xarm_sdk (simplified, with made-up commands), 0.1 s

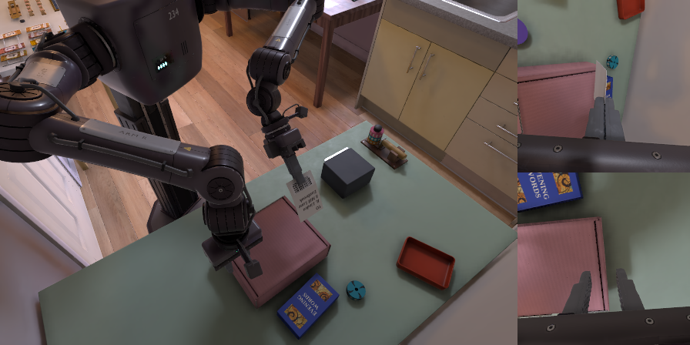R 553 -296 163, 0 0 -100, -35 -94 0, 30. L 569 -56 215, 66 -25 -71, 66 -26 70, 0. Base. Camera 763 -485 805, -38 51 -77, 82 57 -3
right.set_servo_cartesian([553.4, -296.0, 162.8, 180.0, 0.0, -20.5])
right.set_gripper_position(235)
left.set_servo_cartesian([568.7, -56.2, 214.5, 135.2, 0.1, 68.8])
left.set_gripper_position(0)
base.move(0.0, 0.0, 0.0)

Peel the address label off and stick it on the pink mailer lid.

right.set_servo_cartesian([553.3, -296.3, 162.3, 180.0, 0.0, -20.5])
left.set_servo_cartesian([565.2, -120.2, 211.6, 135.3, 0.0, 69.0])
left.set_gripper_position(3)
